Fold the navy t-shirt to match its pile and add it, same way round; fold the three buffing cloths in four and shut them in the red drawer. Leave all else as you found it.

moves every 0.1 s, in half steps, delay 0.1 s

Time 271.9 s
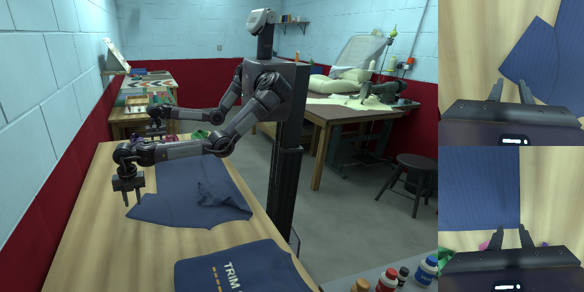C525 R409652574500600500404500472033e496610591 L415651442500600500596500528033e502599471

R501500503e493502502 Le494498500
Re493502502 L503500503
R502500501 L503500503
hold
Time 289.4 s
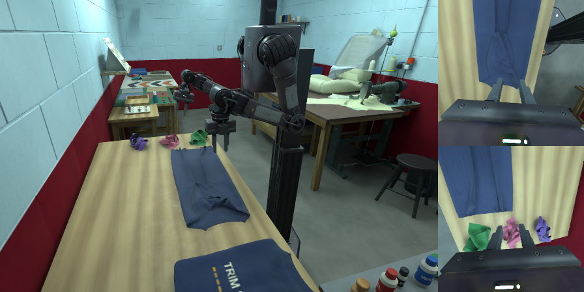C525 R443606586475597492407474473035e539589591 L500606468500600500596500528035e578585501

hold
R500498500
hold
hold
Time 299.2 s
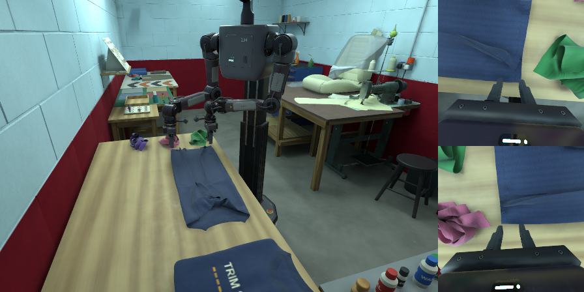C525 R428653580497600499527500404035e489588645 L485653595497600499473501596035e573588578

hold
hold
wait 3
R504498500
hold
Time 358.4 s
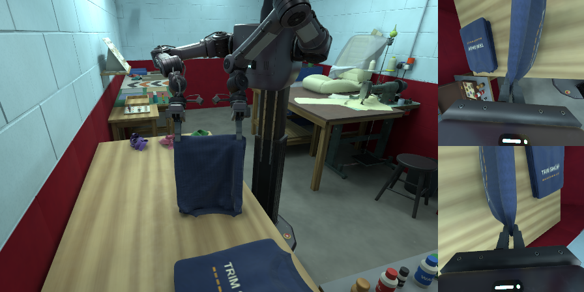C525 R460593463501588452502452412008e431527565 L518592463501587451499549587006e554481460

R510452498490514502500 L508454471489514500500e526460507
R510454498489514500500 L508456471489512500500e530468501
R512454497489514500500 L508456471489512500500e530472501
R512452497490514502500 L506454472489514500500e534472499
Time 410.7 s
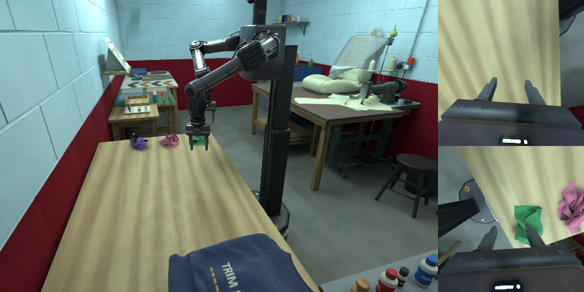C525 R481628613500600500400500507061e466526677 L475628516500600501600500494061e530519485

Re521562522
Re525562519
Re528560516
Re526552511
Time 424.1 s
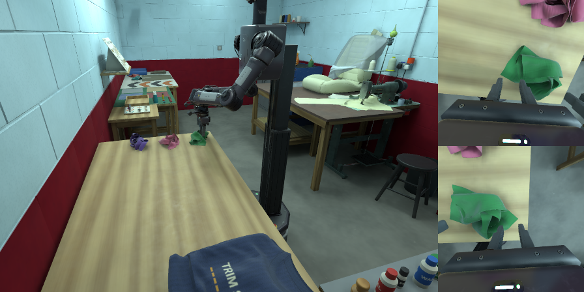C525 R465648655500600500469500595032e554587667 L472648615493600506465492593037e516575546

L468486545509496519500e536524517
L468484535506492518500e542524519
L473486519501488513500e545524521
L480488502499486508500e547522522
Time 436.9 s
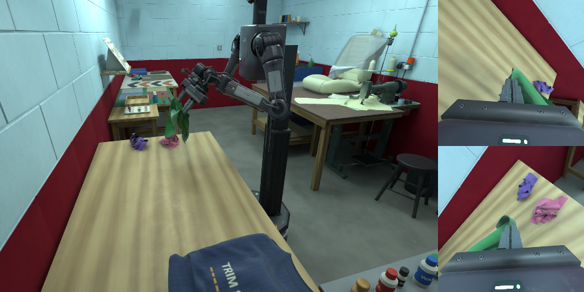C525 R439590596438576480523542588002e509579685 L455590542437575480433460563002e567580521

R502512505507492499500 L515512465494508493500
R500514504507492499500 L513512464494506493500
R498512504507492499500 L511514463495506496500
R500512504507492499500 L511514463495508496500
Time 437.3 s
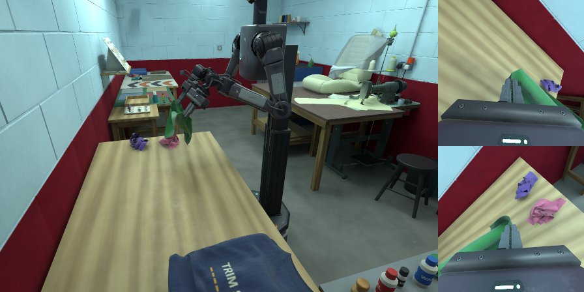C525 R439593597440577481518537591002e511581683 L457593534440577481435466568002e574585538

R502510505506494500500 L514512467495506496500
R502508505504496500500 L512508477495504496500
R501504503504496500500 L508504486497504497500
L503500493
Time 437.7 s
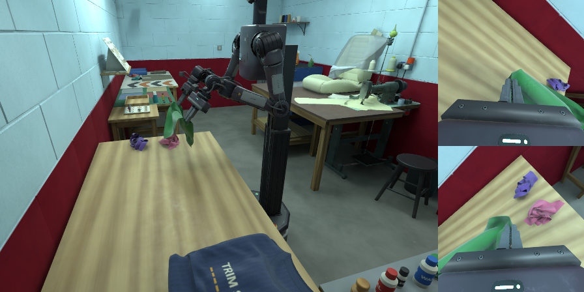C525 R439595598441579481514533594002e513582683 L459596528441579482437470572002e575586553

hold
hold
hold
hold
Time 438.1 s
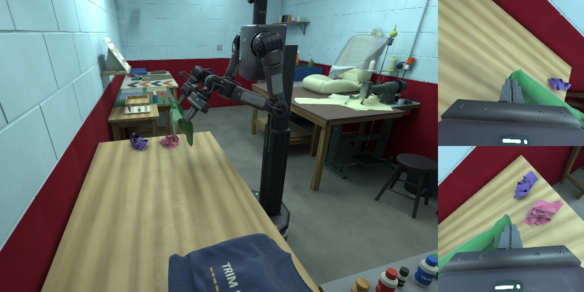C525 R439595598441579482513532594002e513582682 L459596527442579482437470572002e574587555

B500502500
B498508501
R503500499 L503500499 B497515502
B495523503
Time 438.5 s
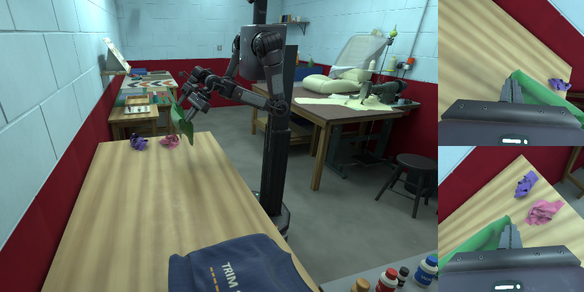C525 R439596596441579481513532594002e513582681 L460596526442579482437471572002e574587553

B493530504
B492537505
B491543506
B489548507
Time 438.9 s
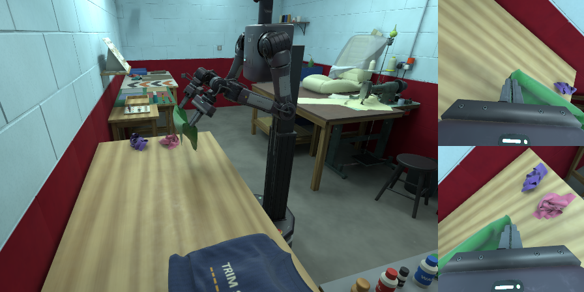C525 R446596580441579481512532594002e517582669 L467596510442579481436470571002e580587542

B488552507
B488555507
B487559508
B486561509
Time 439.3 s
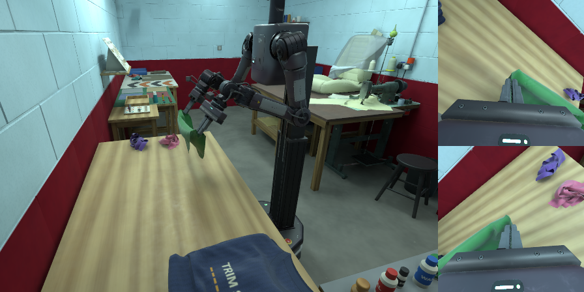C525 R456596556442579479510532594002e525582646 L479596486442579480435470570002e590587521

B486562509
B486562508
B486562508
B486561508
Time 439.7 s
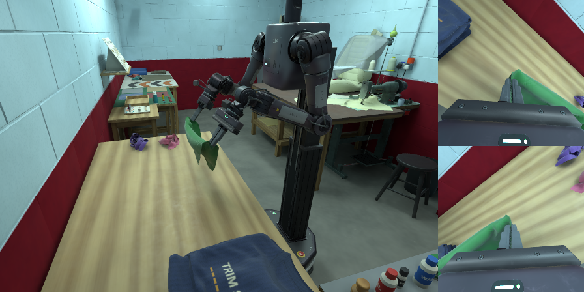C525 R468596526442579478507532595002e535582619 L493596457443579478433470568002e604587496

B487558508
B488554507
B489550507
B490545506
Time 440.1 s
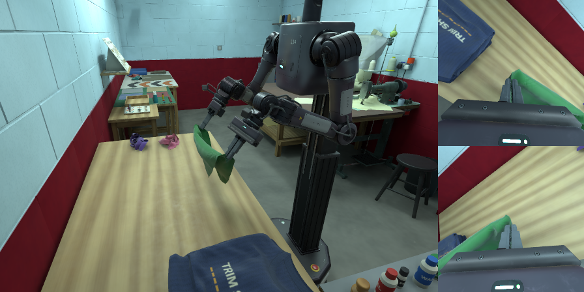C525 R480596500443579477505532595002e545582594 L507596431443579477431470566002e617587472

B491540506
B492534505
B494527504
B496520502
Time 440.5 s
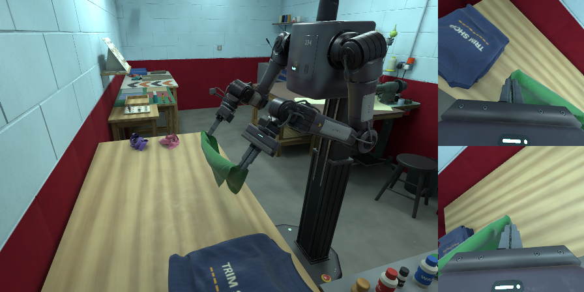C525 R489596482443579476503532595002e553582577 L517596414444579476430470565002e626587456

B497513501
hold
hold
hold
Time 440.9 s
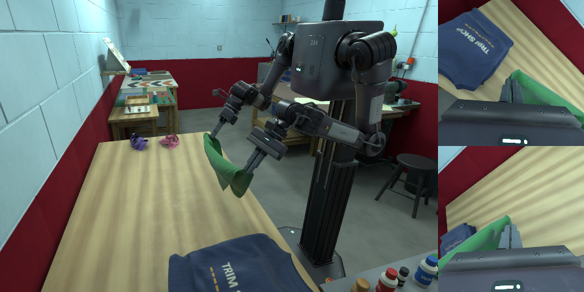C525 R491596478443579476503532595002e556582571 L519596410444579476430470565002e630587450

hold
hold
hold
hold
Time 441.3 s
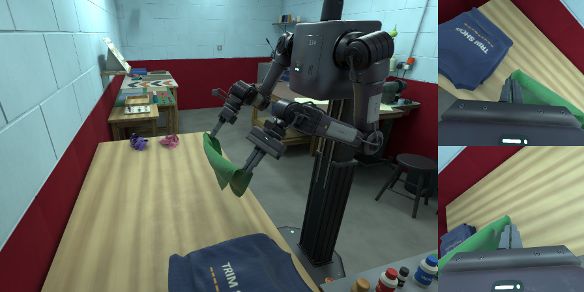C525 R491596479444579475503532595002e555582571 L519596411444579476430470565002e629587451

hold
hold
hold
hold
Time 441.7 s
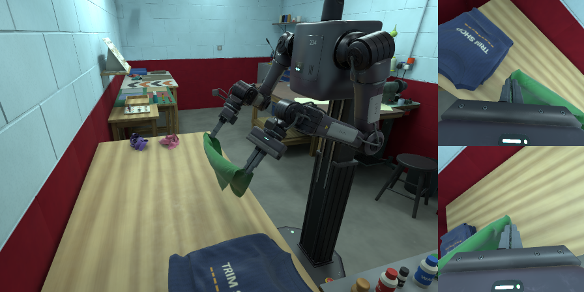C525 R491596478443579476503532595002e555582571 L519596410444579476430470565002e629587451

hold
hold
R505498507 L502498508
R507498515 L503498515500502500500
R512500527500502500500 L503498527500504500500
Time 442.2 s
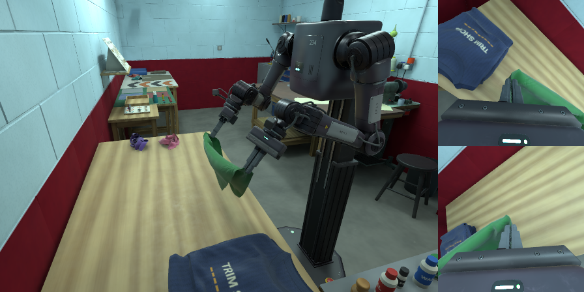C525 R491596479444579476503532595002e555582571 L519596411444579476430470565002e630587450

R517500539501504498500 L501500539498506499500
R520502552503504499500 L501502548499508497500
R521502557503504499500 L500504555499510497500
R516504559501504498500 L496506557499510497500
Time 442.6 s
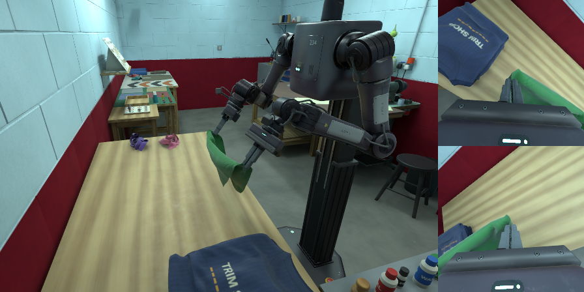C525 R495596488443579478506531595002e559581578 L519596420444580478433471569002e634585442

R512506557501506498500 L495508552499510497500
R509508550503506499500 L494510545501510498500
R502510547503504499500 L493512542499510497500
R496516541504502497500 L491522538498508495500
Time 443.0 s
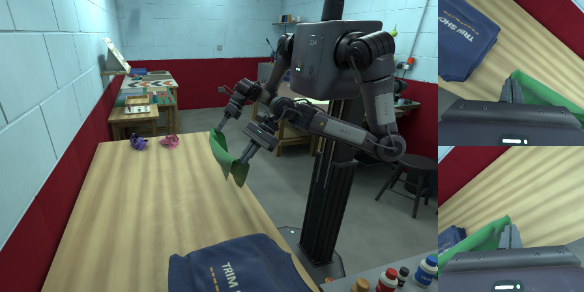C525 R497598500444580481510530595002e567581586 L517599431444581482438473574002e634583431

R492522535505500496500 L487534532499506493500
R487536532506496497500 L486546526499506493500
R484548530507494495500 L486552522499506493500
R486552522506494494500 L486550513499506493500
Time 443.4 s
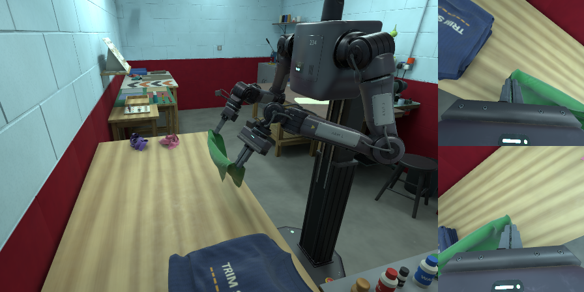C525 R494604508447583483509526596002e578583585 L514607437448584483440478577002e629583425

R487552511506494494500 L485546503500506491500
R483548502506494494500 L481542497499506490500
R479544497507494492500 L476542494499506490500
R474542493507494492500 L471540491501506489500
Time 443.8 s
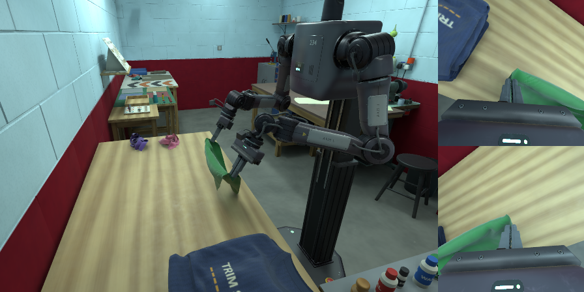C525 R490616510452586484506521598002e583585578 L510618438453587485442482579002e624585429

R469540490505496491500 L469540490501506489500
R466540491505496491500 L468538492500506491500
R465540490507494492500 L466538491500506491500
R465540490507494492500 L469538490500506491500
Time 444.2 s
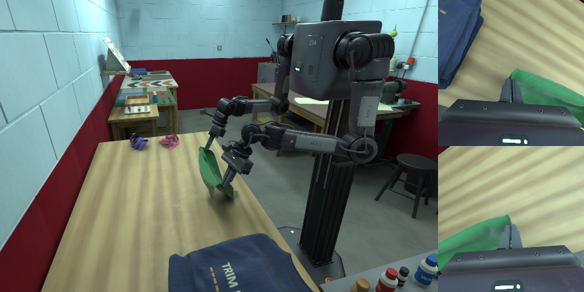C525 R483625508459590487504516599002e579587569 L502627435459591488444486582002e616587436

R466540491505494491500 L469538490499506490500
R469542490505494491500 L471540491500506491500
R471542491507494492500 L473540492500506491500
R473542492506494494500 L474540493499506493500
